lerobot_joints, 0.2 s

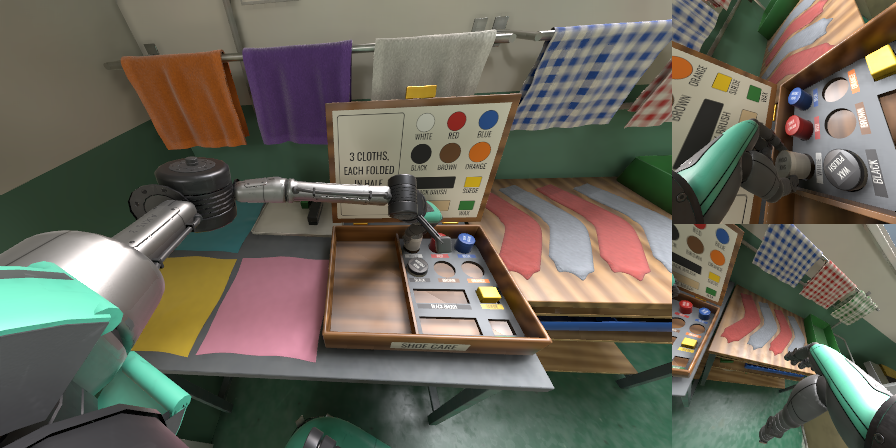R joints 50 113 -18 122 105 -68 24, 404 -377 339, 0 0 -100, 100 0 0, 96, tips 15 -12 123, 21 106 124, 4 106 125, -13 107 122, -28 104 102. L joints 88 35 -93 97 45 -56 36, 584 52 65, 18 20 -96, -81 58 -3, 21, tips 15 -21 124, 15 -70 125, 7 -45 63, -10 -42 56, -22 -42 51. Torso joints 234. Base. Head 26 35. Camera 138 38 491, 65 36 -67, 43 -90 -6
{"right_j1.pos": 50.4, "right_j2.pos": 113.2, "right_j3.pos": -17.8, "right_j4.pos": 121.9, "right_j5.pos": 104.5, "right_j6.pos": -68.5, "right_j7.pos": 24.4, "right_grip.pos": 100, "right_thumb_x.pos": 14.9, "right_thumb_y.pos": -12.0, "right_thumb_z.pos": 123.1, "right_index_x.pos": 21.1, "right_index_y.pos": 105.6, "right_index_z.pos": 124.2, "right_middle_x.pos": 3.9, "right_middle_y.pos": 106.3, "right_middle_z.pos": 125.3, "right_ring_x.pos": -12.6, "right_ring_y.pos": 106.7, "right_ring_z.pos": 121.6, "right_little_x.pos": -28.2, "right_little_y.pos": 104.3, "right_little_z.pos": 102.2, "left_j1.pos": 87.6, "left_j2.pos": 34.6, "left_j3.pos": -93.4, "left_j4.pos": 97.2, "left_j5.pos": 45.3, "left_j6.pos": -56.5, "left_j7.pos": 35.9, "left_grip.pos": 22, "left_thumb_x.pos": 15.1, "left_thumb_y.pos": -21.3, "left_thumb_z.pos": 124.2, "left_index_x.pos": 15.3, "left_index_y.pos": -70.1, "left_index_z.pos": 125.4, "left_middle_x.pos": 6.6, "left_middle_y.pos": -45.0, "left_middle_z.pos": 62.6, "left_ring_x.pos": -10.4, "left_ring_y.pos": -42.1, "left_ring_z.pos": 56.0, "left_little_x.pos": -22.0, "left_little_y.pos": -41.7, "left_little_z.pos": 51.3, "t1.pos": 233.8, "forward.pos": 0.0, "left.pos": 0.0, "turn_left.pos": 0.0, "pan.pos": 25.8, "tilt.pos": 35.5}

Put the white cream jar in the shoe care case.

{"right_j1.pos": 50.4, "right_j2.pos": 113.2, "right_j3.pos": -17.8, "right_j4.pos": 121.9, "right_j5.pos": 104.5, "right_j6.pos": -68.5, "right_j7.pos": 24.4, "right_grip.pos": 100, "right_thumb_x.pos": 14.9, "right_thumb_y.pos": -12.0, "right_thumb_z.pos": 123.1, "right_index_x.pos": 21.1, "right_index_y.pos": 105.6, "right_index_z.pos": 124.3, "right_middle_x.pos": 3.9, "right_middle_y.pos": 106.3, "right_middle_z.pos": 125.3, "right_ring_x.pos": -12.6, "right_ring_y.pos": 106.7, "right_ring_z.pos": 121.6, "right_little_x.pos": -28.2, "right_little_y.pos": 104.3, "right_little_z.pos": 102.2, "left_j1.pos": 87.1, "left_j2.pos": 34.4, "left_j3.pos": -93.5, "left_j4.pos": 96.8, "left_j5.pos": 44.7, "left_j6.pos": -56.1, "left_j7.pos": 36.1, "left_grip.pos": 6, "left_thumb_x.pos": 17.0, "left_thumb_y.pos": -42.1, "left_thumb_z.pos": 119.2, "left_index_x.pos": 18.1, "left_index_y.pos": -50.6, "left_index_z.pos": 119.3, "left_middle_x.pos": 6.6, "left_middle_y.pos": -44.2, "left_middle_z.pos": 63.3, "left_ring_x.pos": -10.6, "left_ring_y.pos": -42.4, "left_ring_z.pos": 55.7, "left_little_x.pos": -21.6, "left_little_y.pos": -41.6, "left_little_z.pos": 51.3, "t1.pos": 233.9, "forward.pos": -0.1, "left.pos": 0.0, "turn_left.pos": 0.0, "pan.pos": 25.8, "tilt.pos": 35.4}
